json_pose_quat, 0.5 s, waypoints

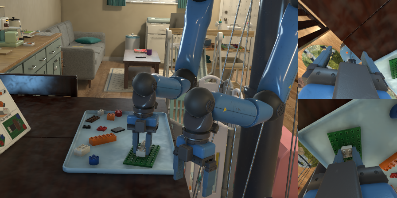R 482 -61 35, 0 0 -100, 63 -78 0, 30. L 536 218 61, 0 0 -100, 0 -100 0, 94. Base. Camera 1182 784 547, -62 -73 -29, -77 64 4
{"right": {"position": [0.482, -0.061, 0.035], "rotation": [0.001, 0.943, 0.333, -0.001], "gripper": 0.030}, "left": {"position": [0.536, 0.218, 0.061], "rotation": [0.000, 1.000, 0.000, -0.001], "gripper": 0.094}, "base": [0.000, 0.000, 0.000]}

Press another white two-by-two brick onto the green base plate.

{"right": {"position": [0.481, -0.062, 0.029], "rotation": [0.002, 0.943, 0.333, -0.001], "gripper": 0.018}, "left": {"position": [0.536, 0.217, 0.061]}}
